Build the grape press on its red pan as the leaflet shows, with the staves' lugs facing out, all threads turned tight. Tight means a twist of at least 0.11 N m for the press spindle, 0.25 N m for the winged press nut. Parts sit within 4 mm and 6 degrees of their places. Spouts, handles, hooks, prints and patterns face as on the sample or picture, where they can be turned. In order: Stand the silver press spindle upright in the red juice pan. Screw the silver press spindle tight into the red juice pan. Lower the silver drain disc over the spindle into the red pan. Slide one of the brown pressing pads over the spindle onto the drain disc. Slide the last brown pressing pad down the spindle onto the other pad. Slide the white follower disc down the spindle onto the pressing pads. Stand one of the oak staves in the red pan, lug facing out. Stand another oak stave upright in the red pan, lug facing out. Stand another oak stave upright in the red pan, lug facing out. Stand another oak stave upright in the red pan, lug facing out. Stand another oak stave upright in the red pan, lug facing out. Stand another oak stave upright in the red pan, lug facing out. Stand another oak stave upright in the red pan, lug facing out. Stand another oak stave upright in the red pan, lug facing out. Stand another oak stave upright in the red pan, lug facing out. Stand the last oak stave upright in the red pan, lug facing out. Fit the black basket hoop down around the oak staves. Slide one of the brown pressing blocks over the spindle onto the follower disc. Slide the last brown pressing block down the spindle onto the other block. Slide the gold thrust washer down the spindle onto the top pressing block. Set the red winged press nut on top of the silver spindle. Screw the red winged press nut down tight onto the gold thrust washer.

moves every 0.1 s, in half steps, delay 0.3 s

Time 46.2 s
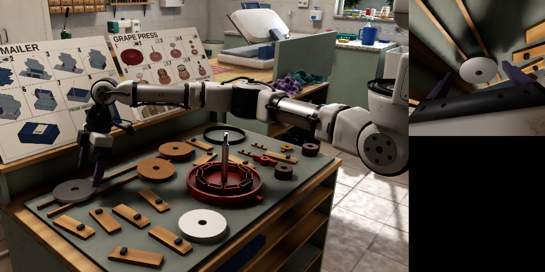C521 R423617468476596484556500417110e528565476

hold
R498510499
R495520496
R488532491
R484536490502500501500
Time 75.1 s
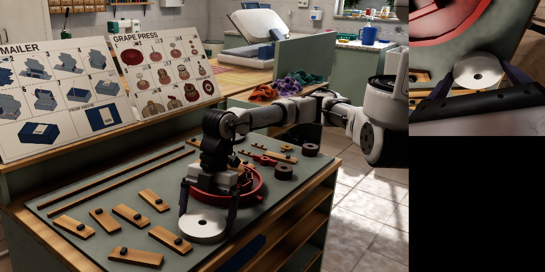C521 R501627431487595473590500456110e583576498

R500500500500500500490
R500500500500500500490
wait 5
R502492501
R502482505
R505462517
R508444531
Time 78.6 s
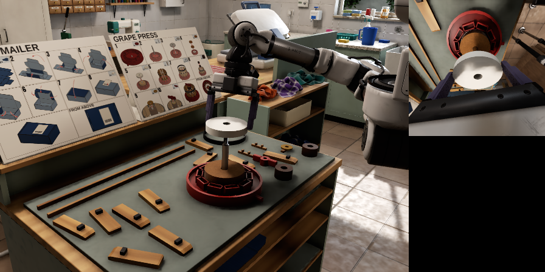C521 R516584479487596474590500456106e610555496

R498534499
R500540500
R500546500
R500552500
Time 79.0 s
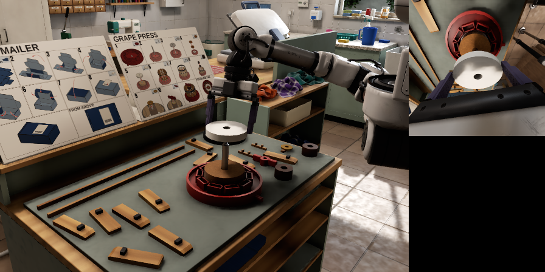C521 R516587479487596474590501456106e610557496

R499560502
R499564502
R500558500
R501546498
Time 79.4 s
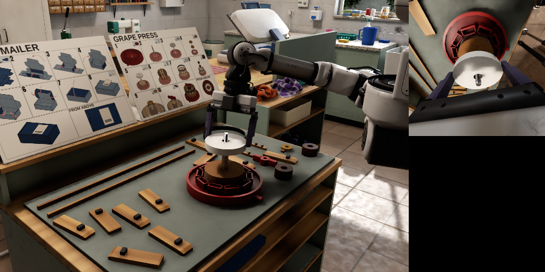C521 R516597479487596474590501456106e611562496

R500528500
R500516500500500500510
hold
R500502500
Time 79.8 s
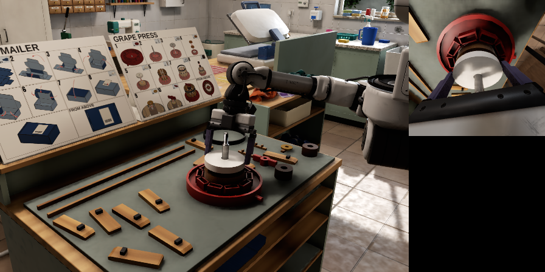C521 R516609479487596474590501456106e613569496

hold
hold
hold
hold
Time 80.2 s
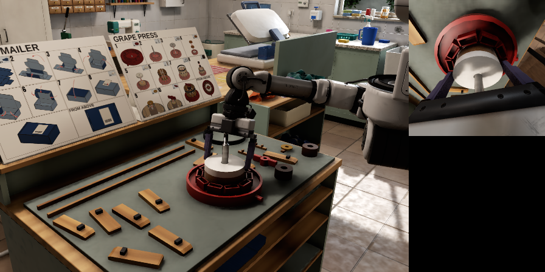C521 R516612479487596474590501456110e613570496

R503496503
R505492508
R507478515
R507464515500498500500
R499454504497490501500
R485454484495480502460
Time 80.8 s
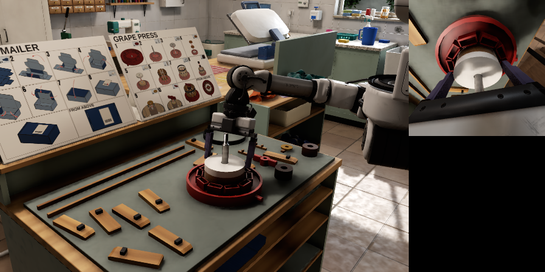C521 R516611480487596474590501456110e613570496

R463468455491466501460
R448484428487452502460
R435498410485444501460
R430508400485440501460
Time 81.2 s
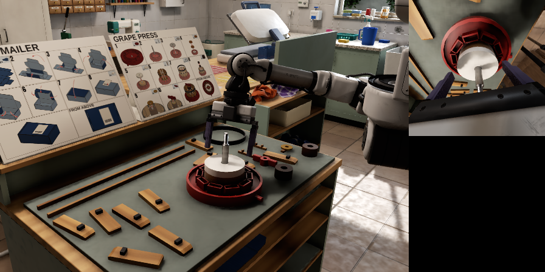C521 R515602480488595472593501463110e611566496

R429518397483438500467
R430524400482438498500
R431526403482440496500
R432526401485440495500e359492466
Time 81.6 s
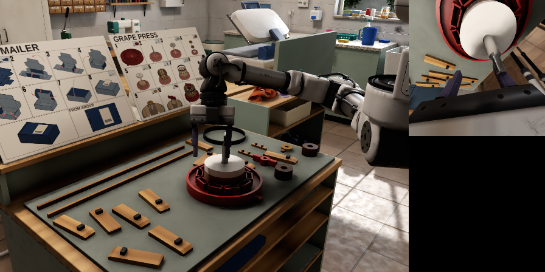C521 R503601463501592460600500501070e590567499

R433528403486440493500e358480452
R432528405486440493500e359472438
R434530406486440491500e357464420
R434528408489440490500e355460400
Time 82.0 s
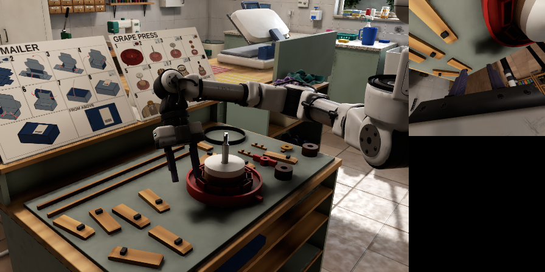C521 R488606441523586454589499545044e560570494

R435526410491442488500
R437526415492444486500
R448526428494452487500e396466358
R457520444496460492500e423450372
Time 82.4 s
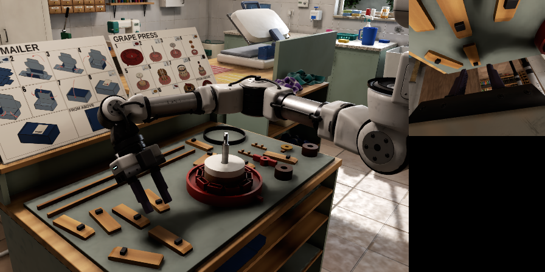C521 R474612422549579462561500579044e530563477

R468506465499474497500e457480412
R484506479499486497500e477510451
R494508494e494506483
R498504499500498500500
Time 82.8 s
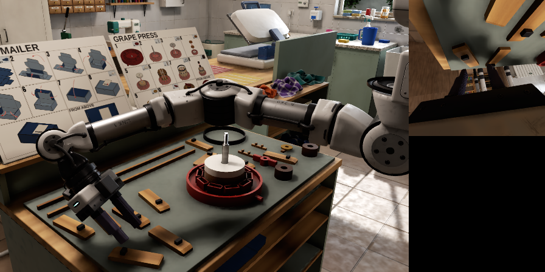C521 R462616406566572479530500595044e507559449

hold
hold
R500500500
hold
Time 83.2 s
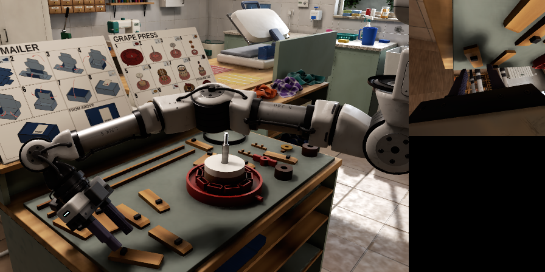C521 R460618404568571483524500597044e504560442

hold
R503510497
R508524496
R511534498
R511536498499498502500
R508528496
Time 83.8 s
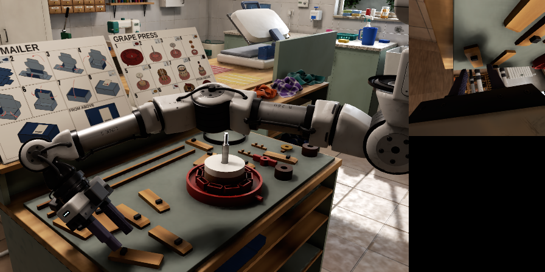C521 R460618403568572484523500597044e504560442

R505516498
hold
hold
hold
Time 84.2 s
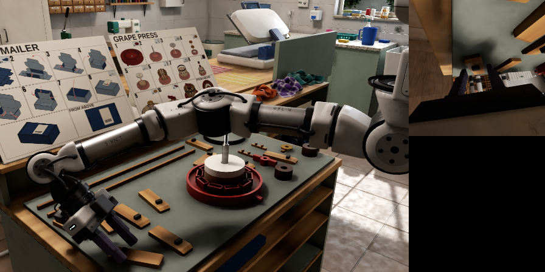C521 R462625403568572484522501597044e505563444

R500500500498500499460
R500502500498500499460
R500502500500500500460
hold
R500500500500500500468
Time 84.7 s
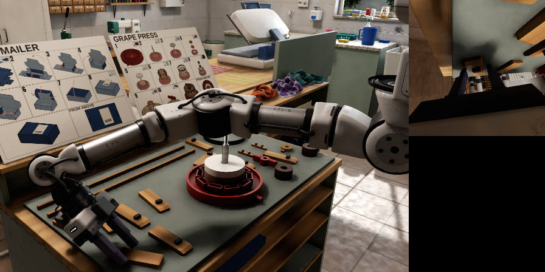C521 R463626403568572483522501597044e505563444

hold
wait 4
R500494500502502501500
R501488503501504503500
R507476511503512510500
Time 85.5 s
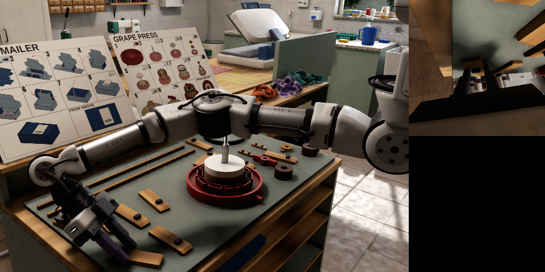C521 R463626403568572483523501597030e505564444

R516466521506520519500
R526456535511534529500
R533452544516546538500e594408615
R538454552522554540500e609396604
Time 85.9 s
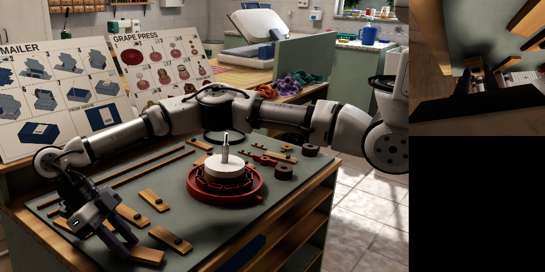C521 R464623404563575481528500596030e507561448

R541458557528556540500e618400585
R543466563533556538500e616432574
R544472565536556535500e608470567
R546478568540558531500e592500557
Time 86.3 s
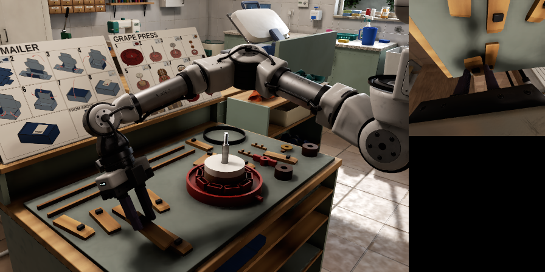C521 R471613414533591476559500581030e525543470

R546480568544558527500e572506541
R547480570546558521500e551500525
R551480572550558516500e531496514
R555478571552558510500e515484501
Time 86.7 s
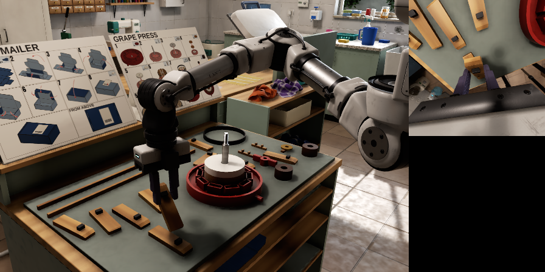C521 R481608428502600496587500550030e547534484

R558478570553558507500e502458484
R559478571553556500500
R561478567551554493500
R557478559546550491500
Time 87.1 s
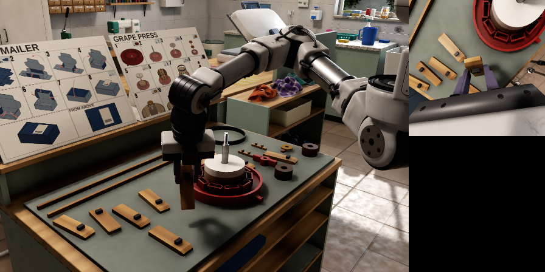C521 R492604443497595532599500510030e556533488

R549482548538544490500
R533488531526530492500
R519494518515518495500
R509498510508508496500
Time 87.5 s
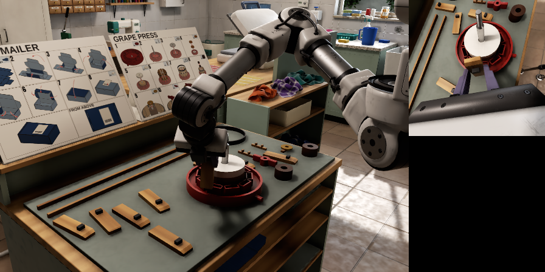C521 R504599456517578560596500473030e554523482

hold
hold
hold
hold
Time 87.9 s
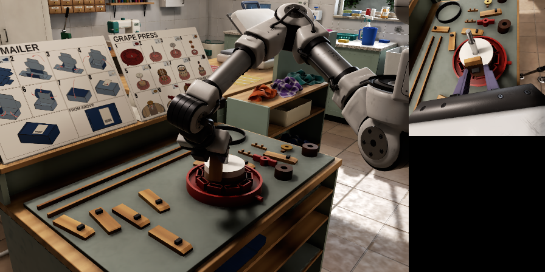C521 R508598460527571566592500462030e551520480

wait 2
R502504501
R502508501500502500500
R500514500
R499518497501500498500
R501520498
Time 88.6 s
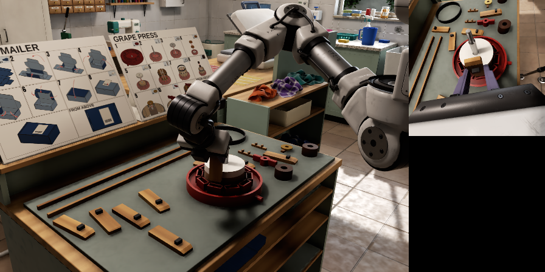C521 R508598460527571566592500462030e551521479

R500520500
R500522500
R500526500
R500522500
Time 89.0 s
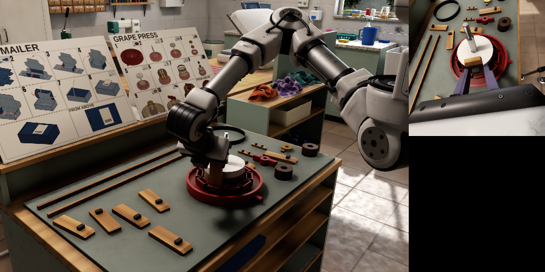C521 R508602460528570566592500461030e549523480

R500516500
hold
hold
R500502500500500500510
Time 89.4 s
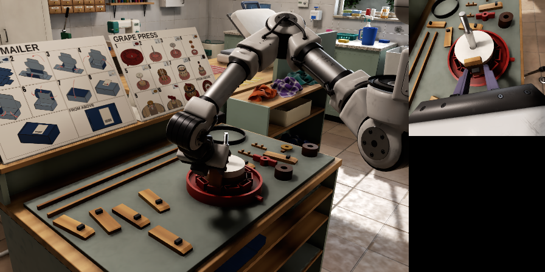C521 R508607460528570566592500461030e547525480

R500502500500500500505
hold
hold
hold
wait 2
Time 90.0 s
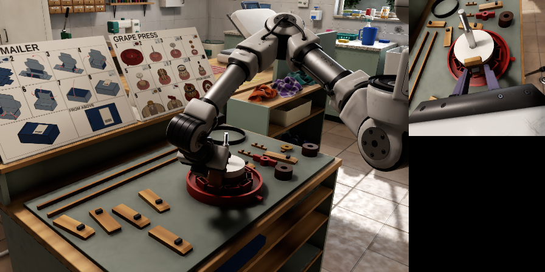C521 R508607460528570566592500461040e547526480

hold
hold
hold
R498498495
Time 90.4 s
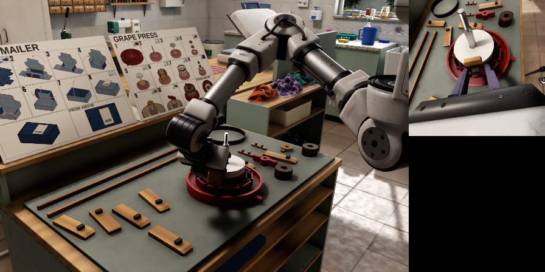C521 R508608460528570566592500461035e547526480

R495494490
R483488481493496502500
R469482474485490505503
R451486465476482508500
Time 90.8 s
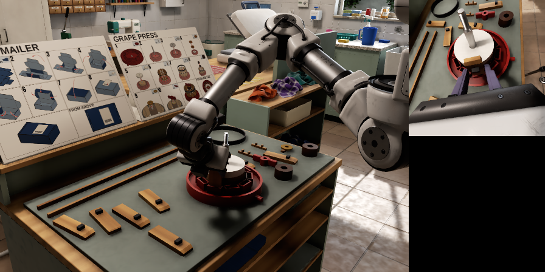C521 R508607460528570566592500461035e547526480

R435496457464472510500
R417510453452464510500
R408520449445460510500
R405524446442458507500
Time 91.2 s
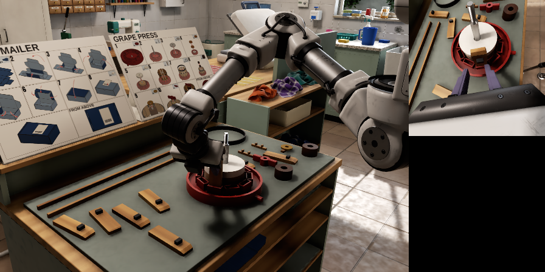C521 R501604454521577560595499468035e547525480

R406526442439456503500
R408526443439456499500
R412524444441456493500
R414522443441456487500
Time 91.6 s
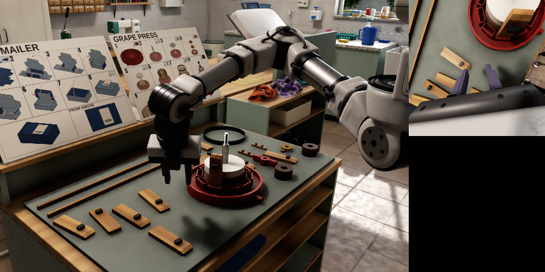C521 R483607443503595530600498496038e548535485

R417520442442456483500
R420520445445458480500
R425516449451458478500
R437514458457464478500
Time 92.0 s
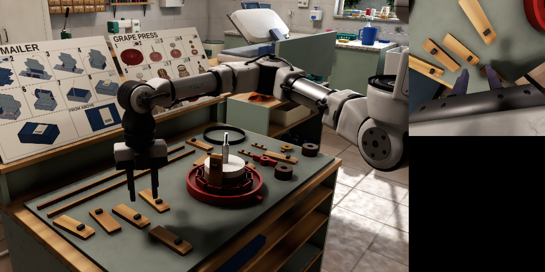C521 R464612431505599488596499528038e539553484

R447512464465470479500
R464508476476478485500
R478506485484486490500
R489502494493494495500
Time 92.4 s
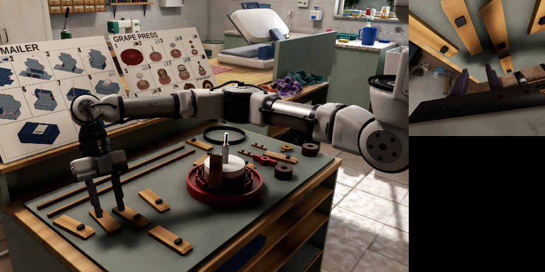C521 R448615421528586458583500555038e519567467

hold
hold
hold
B502498500
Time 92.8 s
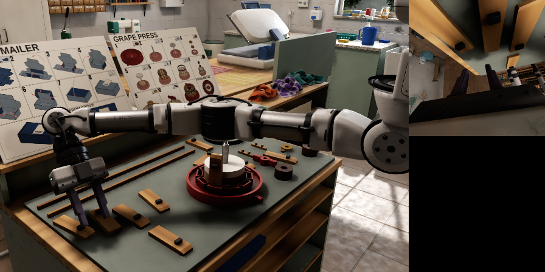C521 R442616417541577451576501565038e509570451

B510492501
B523482501
B533474502
B536471502
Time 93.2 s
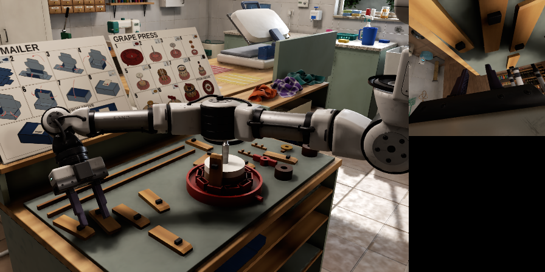C521 R442616417540577451576501565038e509570452

B531475502
B520484501
hold
hold
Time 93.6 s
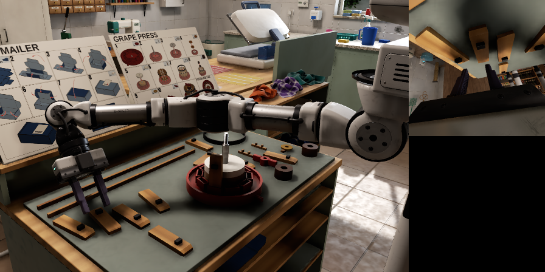C521 R439616431541577451576501565038e506569466

hold
hold
hold
hold
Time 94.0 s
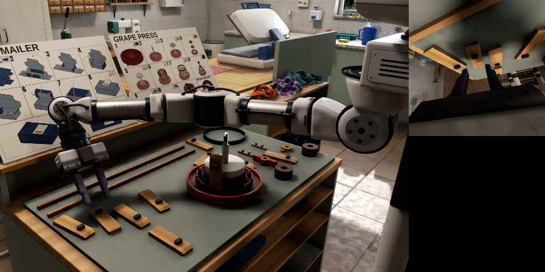C521 R438616437541577451576501565038e504569472

hold
R499502502
R501504504
R500506506
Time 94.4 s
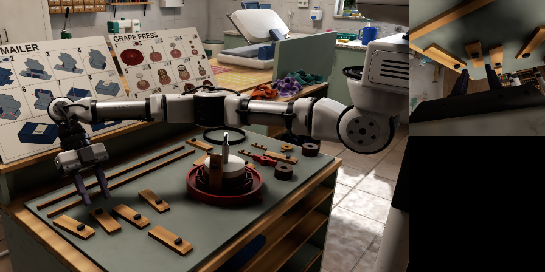C521 R438616437541577451576501565038e505569472

R500506506
hold
hold
hold
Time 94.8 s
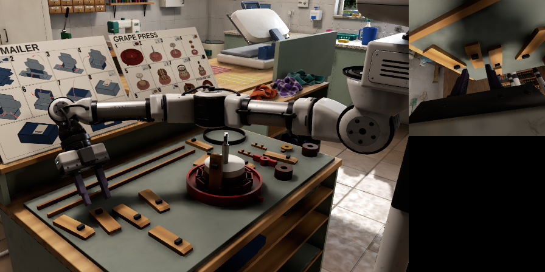C521 R438617438541577451576501565038e505570472

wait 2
R501512498
R504524495
R507534492
R507536492
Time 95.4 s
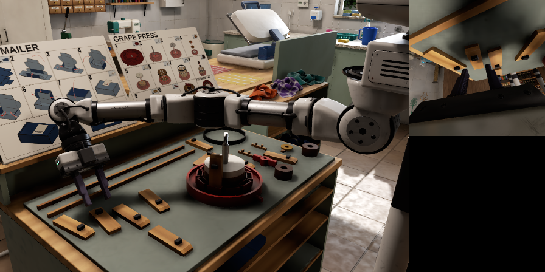C521 R438617438541577451576501565038e505570472

R505528493
R501516496500502500500
hold
hold
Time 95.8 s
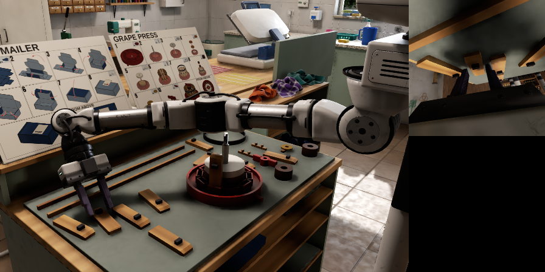C521 R439624436541577451576501565038e505573473

hold
R500500500500500500461
R500502500
hold
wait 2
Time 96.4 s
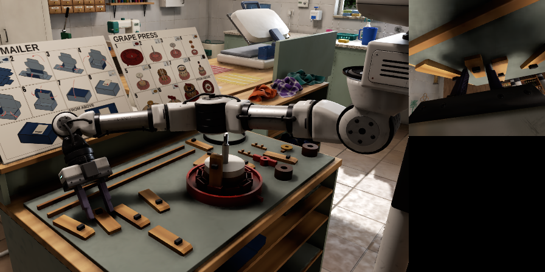C521 R439625436540577451576501564038e506574473

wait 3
R502494501
R503486503502502501500
R508474507509510505500
R517464511517522512500
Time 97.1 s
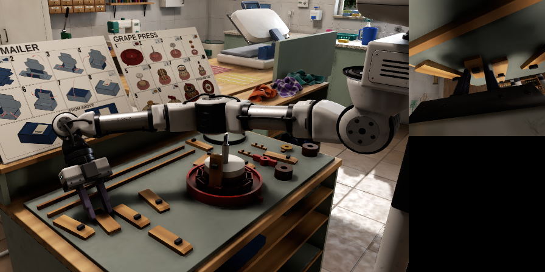C521 R439626436540577451576501564030e506575473

R531456520525534518500
R542452526532544518500
R550456531540550519500
R555462535545554516500
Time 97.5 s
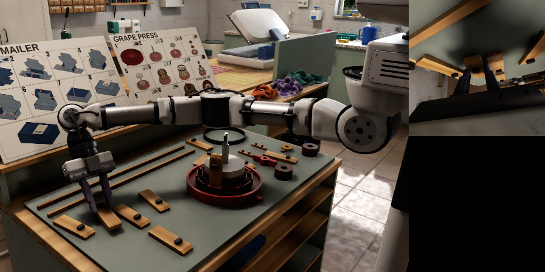C521 R441621437533582453581500558030e511572482

R558468538549556511500
R562472540549556505500
R565476538551556500500
R567478539551558495500
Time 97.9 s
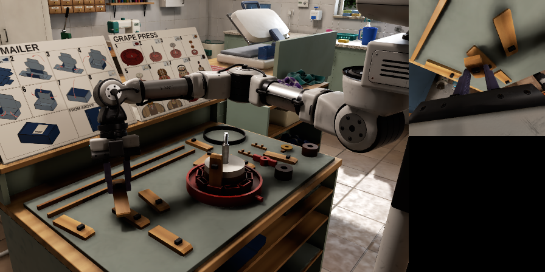C521 R451612444507596472596501527030e528559501

R569478540550558491500
R571476539550556486500
R574476537548556479500
R576476536546558474500
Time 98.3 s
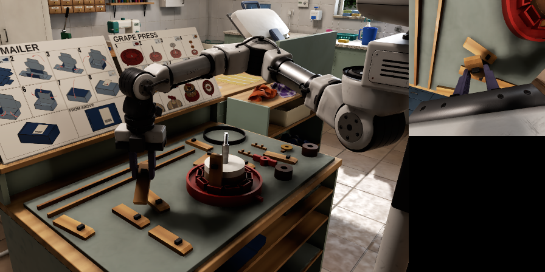C521 R465607452501600507599500485030e536540503

R578476532543558469500
R579476529540556466500
R570478523532550465500
R560484517526544469500
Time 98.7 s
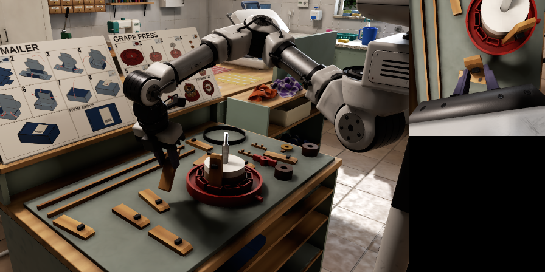C521 R481603461523590536584500446030e534527496

R541492511517532476500
R525496507510518484500
R512500502505508493500
R504502501501504496500
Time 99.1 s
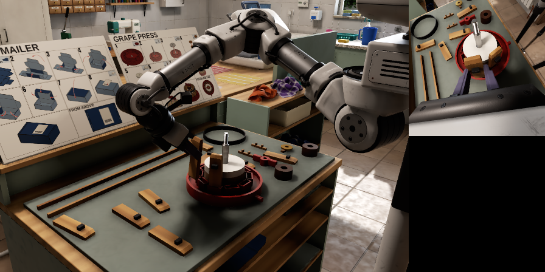C521 R496598466557571542559500419030e530525492

R500500500
hold
hold
hold
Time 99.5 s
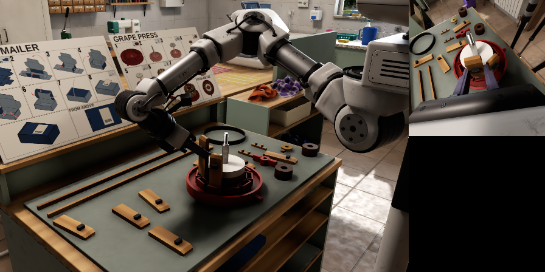C521 R499598467565564540552500414030e529526491

hold
R500506500
R500514500502498501500
R500520500
R500522500
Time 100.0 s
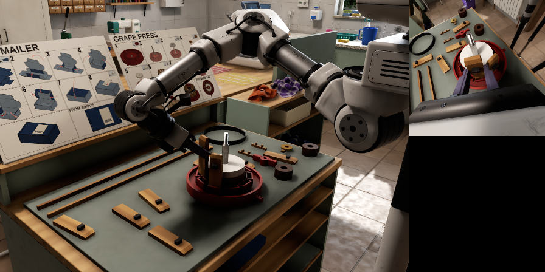C521 R499598467566564539551500414030e529526491

R500526500
R500528500
R500526500
R500522500
